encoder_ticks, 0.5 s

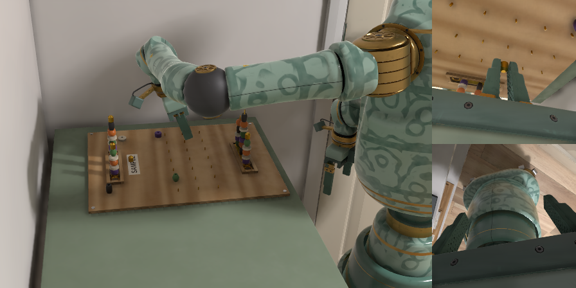R joints -7 4 -41 118 40 -130 86, 229 -60 715, 0 0 -100, 0 -100 0, 110. L joints 86 47 -87 82 134 -103 112, 504 256 904, -22 -25 -94, 73 -68 1, 11. Torso joints 312. Base. Camera -252 1215 1583, 49 -71 -50, -81 -59 3
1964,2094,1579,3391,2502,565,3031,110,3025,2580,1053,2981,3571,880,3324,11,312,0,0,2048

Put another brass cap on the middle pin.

1964,2094,1579,3391,2502,565,3031,110,3134,2663,1037,3282,3641,874,3556,0,312,0,0,2048
